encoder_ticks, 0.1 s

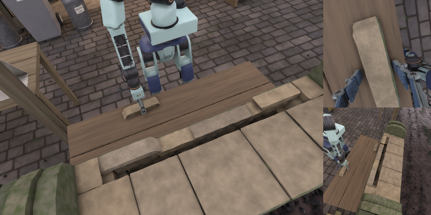R joints 49 58 1 121 -48 1 -92, 273 -272 29, 1 0 -100, -100 -3 -1, 78. Torso joints 424. Base. Camera 950 -309 919, -57 13 -81, 35 93 -10
2609,2712,2058,3423,1499,2055,999,78,424,0,0,2048

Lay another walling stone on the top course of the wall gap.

2609,2712,2058,3423,1498,2055,999,45,424,0,0,2048
